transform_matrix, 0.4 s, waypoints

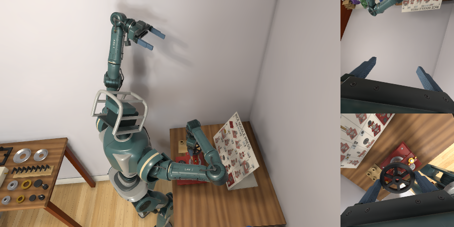R 335 -214 1051, 0 0 -100, -94 -34 0, 89. L 346 19 1669, 33 -86 -39, 91 40 -10, 110. Base. Camera -203 -772 2212, 39 55 -73, 74 -66 -10
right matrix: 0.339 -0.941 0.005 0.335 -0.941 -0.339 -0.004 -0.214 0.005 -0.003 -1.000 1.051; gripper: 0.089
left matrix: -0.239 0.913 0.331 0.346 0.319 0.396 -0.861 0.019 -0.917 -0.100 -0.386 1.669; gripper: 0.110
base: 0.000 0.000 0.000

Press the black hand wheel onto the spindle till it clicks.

right matrix: 0.331 -0.944 0.003 0.335 -0.944 -0.331 -0.001 -0.215 0.002 -0.002 -1.000 1.037; gripper: 0.079
left matrix: -0.239 0.913 0.331 0.346 0.319 0.395 -0.861 0.018 -0.917 -0.100 -0.386 1.670
